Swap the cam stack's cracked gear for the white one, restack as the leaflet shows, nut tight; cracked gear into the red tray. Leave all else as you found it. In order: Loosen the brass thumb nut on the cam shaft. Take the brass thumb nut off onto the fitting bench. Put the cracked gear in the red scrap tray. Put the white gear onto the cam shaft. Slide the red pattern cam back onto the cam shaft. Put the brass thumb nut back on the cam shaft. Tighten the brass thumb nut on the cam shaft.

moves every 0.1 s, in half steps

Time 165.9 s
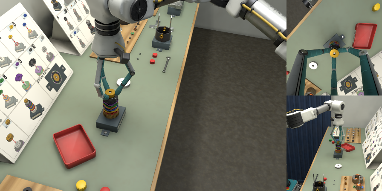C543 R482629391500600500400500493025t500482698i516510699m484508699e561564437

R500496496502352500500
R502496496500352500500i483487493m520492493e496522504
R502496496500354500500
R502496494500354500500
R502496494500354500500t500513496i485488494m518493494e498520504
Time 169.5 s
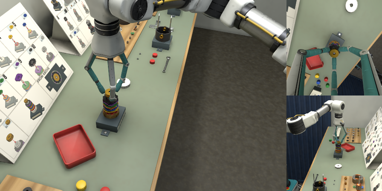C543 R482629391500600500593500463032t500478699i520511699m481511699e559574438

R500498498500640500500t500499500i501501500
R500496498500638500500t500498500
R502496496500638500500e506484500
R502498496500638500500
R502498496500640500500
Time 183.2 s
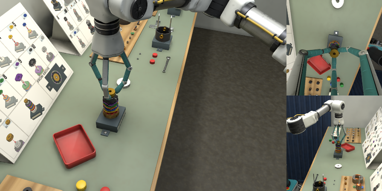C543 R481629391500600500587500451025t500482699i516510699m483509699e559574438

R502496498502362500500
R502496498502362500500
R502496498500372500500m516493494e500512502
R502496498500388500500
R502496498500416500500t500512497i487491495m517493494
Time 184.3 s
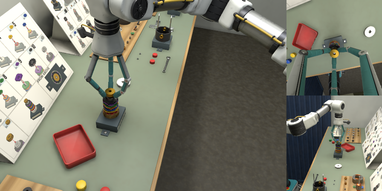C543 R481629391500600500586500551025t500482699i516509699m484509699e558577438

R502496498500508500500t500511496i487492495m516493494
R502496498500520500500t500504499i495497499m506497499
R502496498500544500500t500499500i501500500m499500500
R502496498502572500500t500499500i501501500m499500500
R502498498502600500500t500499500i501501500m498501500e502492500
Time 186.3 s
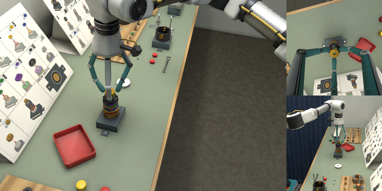C543 R481629391500600500411500454036t500476699i521512699m479512700e560567437

R502498498500640500500
R502498498500640500500e506478498
R502498496500640500500
R502496496500640500500
R502498496500640500500e506480496
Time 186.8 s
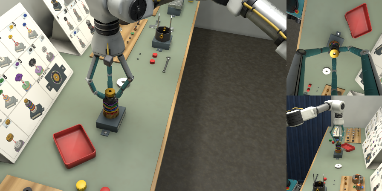C543 R482629391500600500413500549036t500476699i521512699m479512700e561562436

R500498498500640500500
R500496498500638502500
R502498498500638500500e506482496
R502498498500640500500
R500498498500638500500e504472490
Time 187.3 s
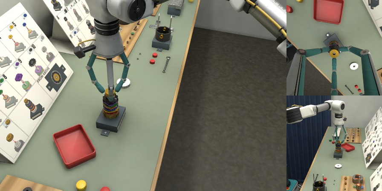C543 R481629391500600500493500600036t500476699i521512699m479512700e562558435

R502496496500624500500
R502496496500602500500
R502498498500566500500
hold
R500498498502514500500
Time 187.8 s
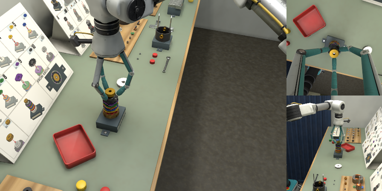C543 R481629391500600500547500588036t500476699i521512699m479512700e563554434

hold
hold
hold
hold
R502498496500494500500t500504500i496498500m504497500
R502498496500486500500
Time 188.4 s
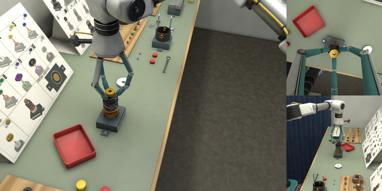C543 R481629391500600500547500588031t500478699i519511699m481511700e563554433

R502498498500480500500t500504500i496498500m504498500
R502496498500470500500t500501500m503498499
R502496498500446500500t500506498i492495497m509495496
R502498498500420500500t500510497i487492495m515492495
R500496498500394500500t500510497i487491495m515493495e498522508
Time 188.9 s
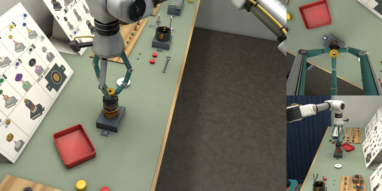C543 R482629391500600500514500599025t500481699i516511699m484508699e563556434

R500496498500378500500t500510497i488490495
R500496498500368500500i488490495m515494495
R502496496500364500500t500511497i487490495e496526508
R502496496500362500500m516494495
R502496496500362500500i486489494e494522506
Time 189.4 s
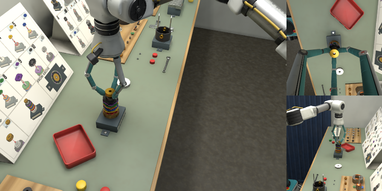C543 R482629391500600500428500570025t500481699i516510699m484508699e562561436

R502496496500362500500
R502496496500364500500e496518504
R502496496500364500500
R502496496500362500500
R502496498500362500500t500509497i489490495m513494495
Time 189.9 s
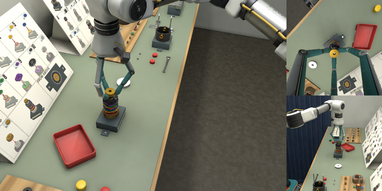C543 R481629391500600500402500480025t500481699i516510699m484509699e561565437

R502496498500362500500e496520504
R502496498500362500500
R502496496500362500500
R502496496500364500500e496516502
R502496498500364500500
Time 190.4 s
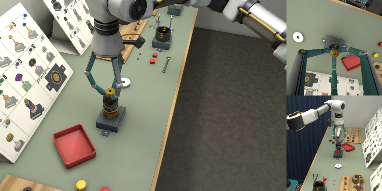C543 R481629391500600500453500412025t500481698i516510699m484509699e560569437

R502496498500364500500i487489495m515494495
R502496498500362500500
R502496498502362502500m514494495e496518502
R502496498502362502500t500510497i486489495m515493495
R502496498500362502500t500512496i484487493m517491494
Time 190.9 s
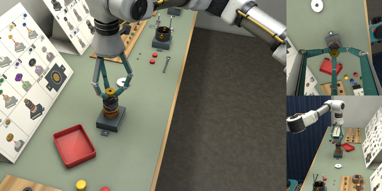C543 R481629391500600500546500411025t500481698i516510699m484509699e559572438

R502496498500364500500t500509497i487489495m514493495e496514500
R502496498500364500500
R502496498502364500500t500510497i486488494m516493495
R502496498502362500500t500512496i484487493m518492494e496514500
R502496498500364500500t500514496i482486493m520491493
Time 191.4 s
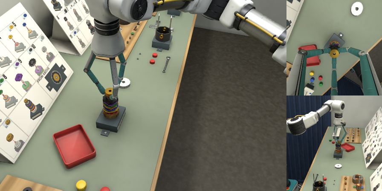C543 R481629391500600500600500497025t500481698i516510699m485509699e558575438

R502496498500378500500
R502496498500398500500i481487492m518490493
R500496498500434500500
hold
hold
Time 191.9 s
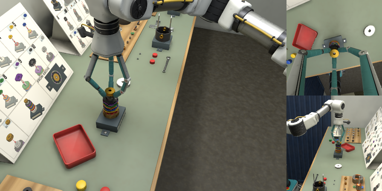C543 R482629391500600500586500550024t500481698i516509699m485509699e558578437

R502498498500496502500
hold
hold
hold
R500484498500502500500t500520493i474483488m526486489e500490498
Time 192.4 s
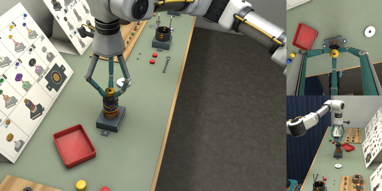C543 R482629391500600500586500551024t500481698i516509699m485509699e558578438

R502470496500504500500t500521492i472482487m527485488e496482494
R504458488502508500500t500522492m528484487e494474490
R509456476502510500500i471481486
R517468448500512500500
R528482423500516500500
